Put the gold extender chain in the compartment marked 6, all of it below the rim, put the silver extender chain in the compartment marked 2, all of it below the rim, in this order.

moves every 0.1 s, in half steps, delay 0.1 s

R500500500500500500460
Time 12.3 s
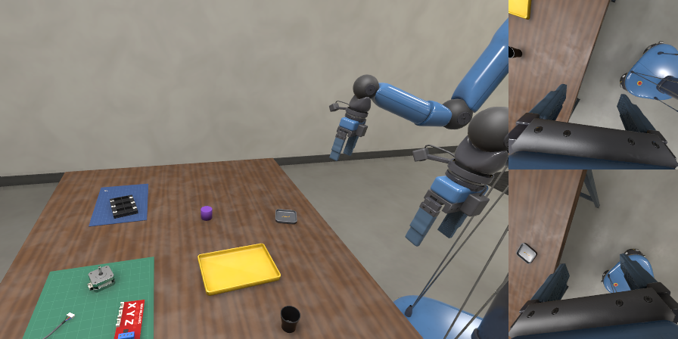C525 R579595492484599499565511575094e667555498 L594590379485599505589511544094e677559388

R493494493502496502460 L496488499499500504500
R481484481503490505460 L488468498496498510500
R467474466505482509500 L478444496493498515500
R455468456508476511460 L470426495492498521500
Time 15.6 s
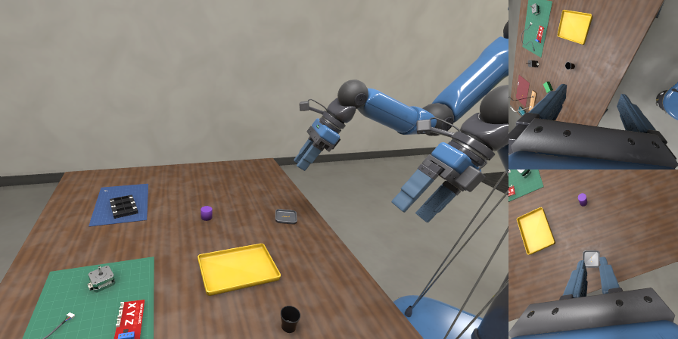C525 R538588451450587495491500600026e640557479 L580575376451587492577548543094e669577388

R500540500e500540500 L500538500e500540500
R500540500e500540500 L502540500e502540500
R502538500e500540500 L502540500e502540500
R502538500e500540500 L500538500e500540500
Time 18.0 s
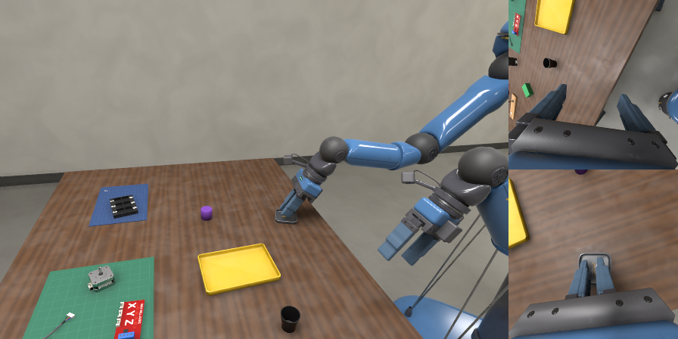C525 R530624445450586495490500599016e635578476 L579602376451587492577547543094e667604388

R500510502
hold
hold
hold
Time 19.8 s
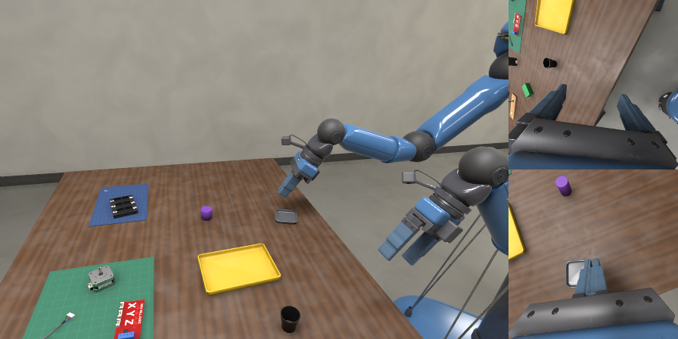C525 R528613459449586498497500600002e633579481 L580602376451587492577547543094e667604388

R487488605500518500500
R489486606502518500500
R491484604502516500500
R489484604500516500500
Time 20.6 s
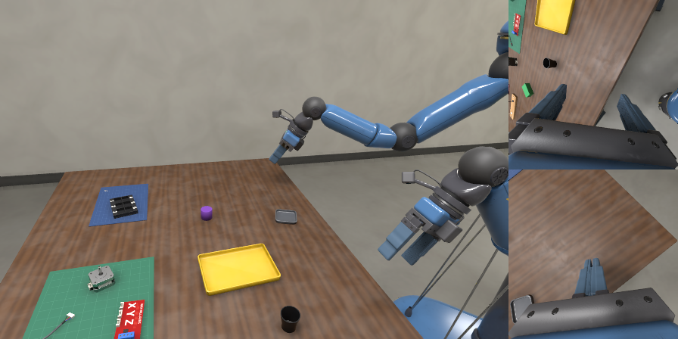C525 R523607506450586512523500597002e629577500 L580602376451587492577547543094e667604388

R491486578502514500500
R496492552502508500500
R497494528500504500500
R500498512
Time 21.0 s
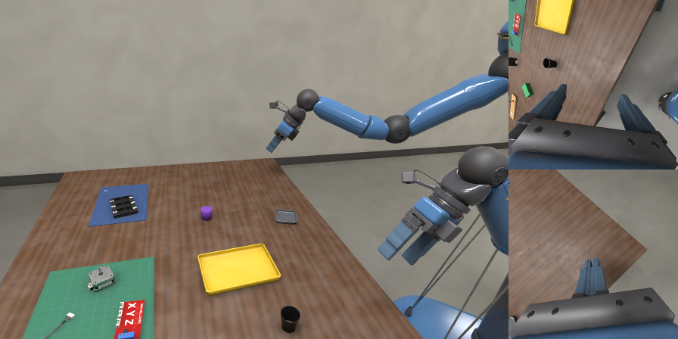C525 R521604523452586517532500595002e627573506 L580602376451587492577547543094e667604388

hold
hold
hold
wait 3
B501499501
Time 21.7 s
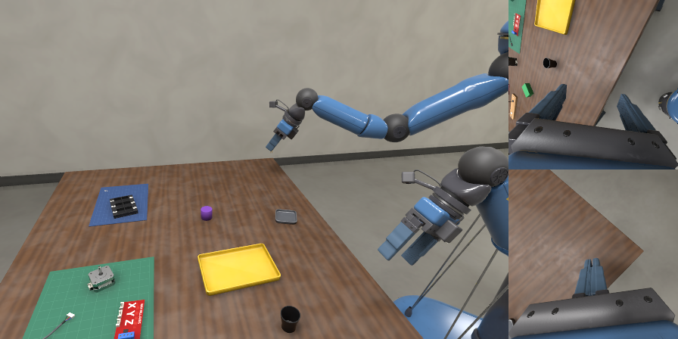C525 R521604525452586517533500594002e626572507 L580602376451587492577547543094e667604388

B503497504
B506494508
B509490511
B512486515
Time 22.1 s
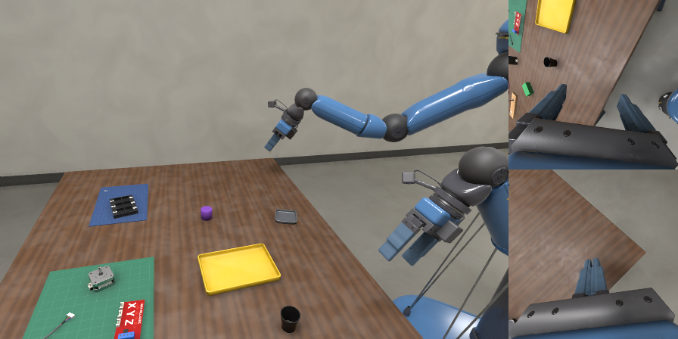C525 R519604523452586516532500595002e624572507 L579602376451587492576548544094e667604389

B515483520
B518481523
B520478526
B523475530
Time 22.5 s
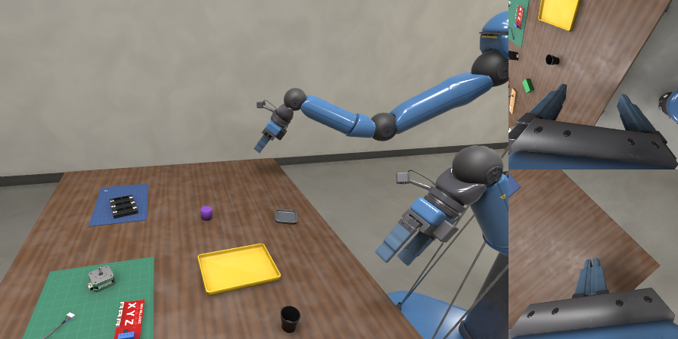C525 R508604519451586513526500596002e614572509 L577602375451587489573548549094e664604393

B526473533
B528471535
B529469538
B531467540
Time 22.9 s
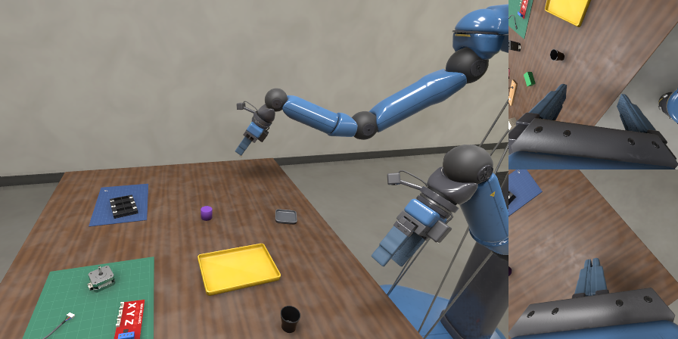C525 R490604509450586508517500599002e597572510 L573602373453587484568548556094e658604399

B533465542
B534464543
B535464544
B536463545
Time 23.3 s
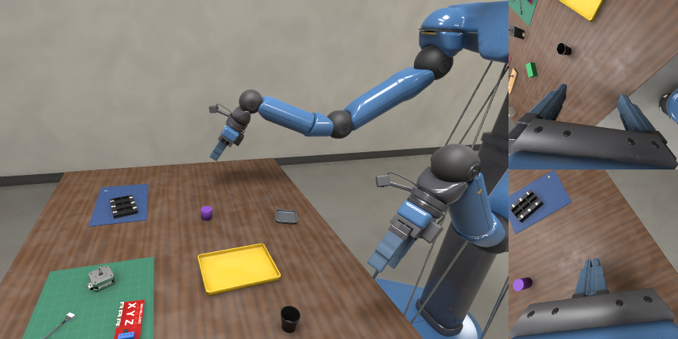C525 R466604492449586501502500600002e569572508 L569602369455587477559548565094e647604408

B536463546
B536463545
B535463544
B535463544
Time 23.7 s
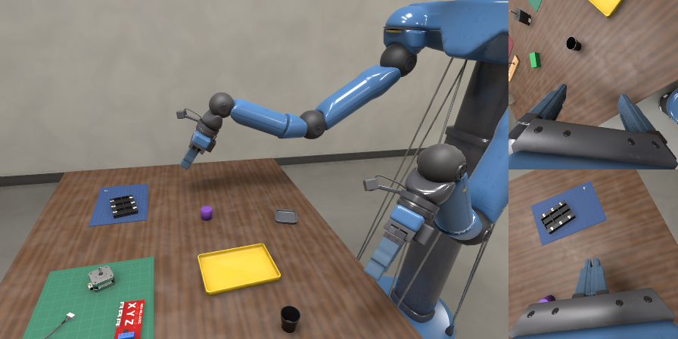C525 R446604472449586494488500599002e545572502 L564602365459587471549547573094e636604415

B534464544
B533466542
B531467540
B530469538
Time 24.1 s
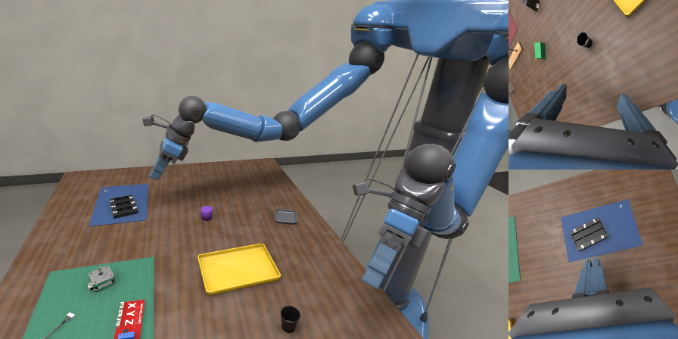C525 R429604450451586487475500597002e524572494 L561602360463587466539548579094e626604419

B528471536
B526473533
B523475530
B520477526
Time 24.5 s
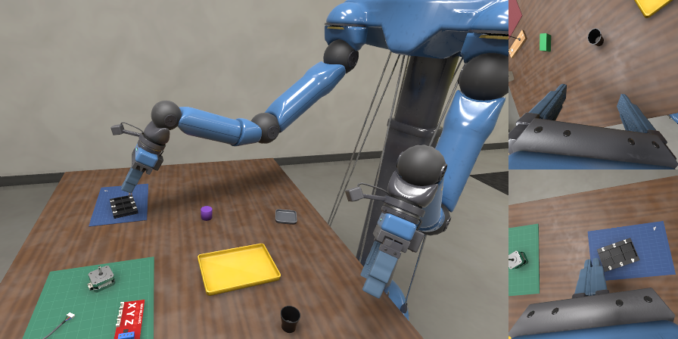C525 R419604433452586482465500594002e512572487 L559602356467587463531547582094e619604421

B517480523
B515484520
B513487516
B509490512
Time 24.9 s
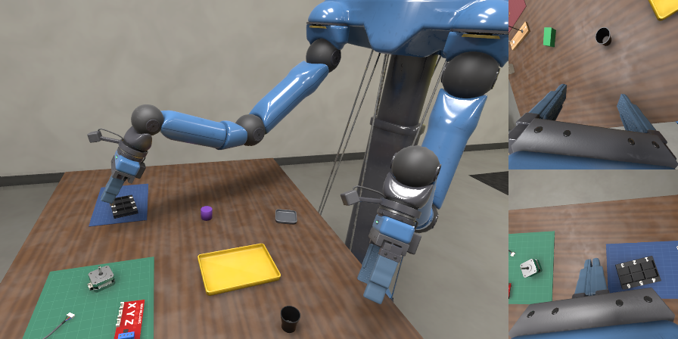C525 R412604419454586478458500591002e499572479 L558602354470587460525548584094e612604423

B506493508
B503496504
hold
hold
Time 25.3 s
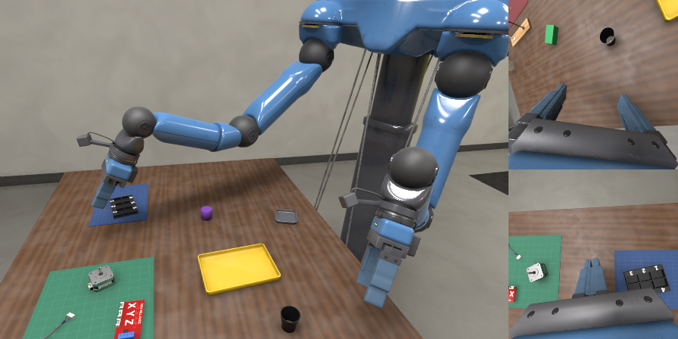C525 R410604415454586478456500590002e497572478 L557602353471587459523547585094e611604423

hold
hold
hold
hold
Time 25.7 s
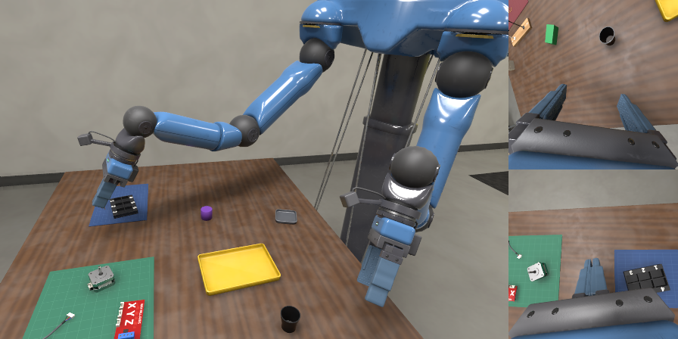C525 R411604415454586478456500590002e497572478 L558602353471587459523547585094e611604423

hold
hold
hold
hold
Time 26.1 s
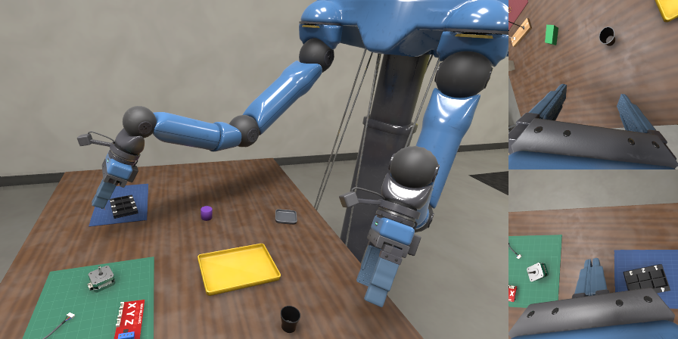C525 R411604415454586478456500590002e497572478 L558602353471587459523547585094e611604423

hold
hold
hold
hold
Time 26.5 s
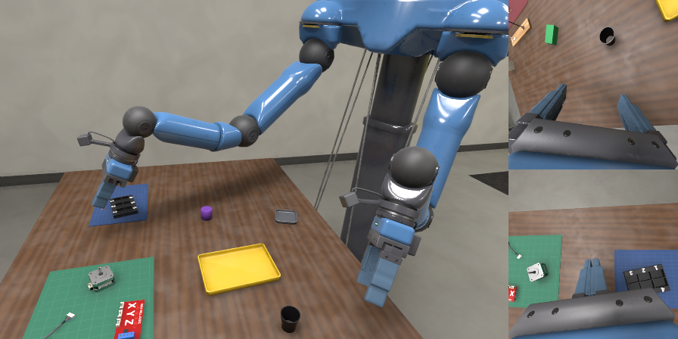C525 R410604415454586478456500590002e497572478 L557602353471587459523547585094e611604423

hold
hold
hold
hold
